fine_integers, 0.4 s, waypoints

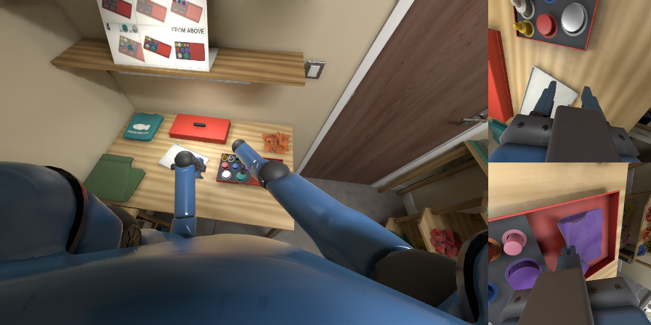R 549 -13 35, 0 -48 -88, 0 -88 48, 3. L 454 287 101, 26 0 -97, -97 0 -26, 51. Base. Camera 97 9 868, 50 7 -86, 14 -99 0
54946,-1342,3491,26411,44,45,345,45385,28654,10115,-20805,20783,-2732,5093,0,0,0

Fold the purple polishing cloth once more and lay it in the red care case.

54952,-1327,3459,26429,52,49,2045,45391,28655,10123,-20814,20781,-2721,5093,1,0,1
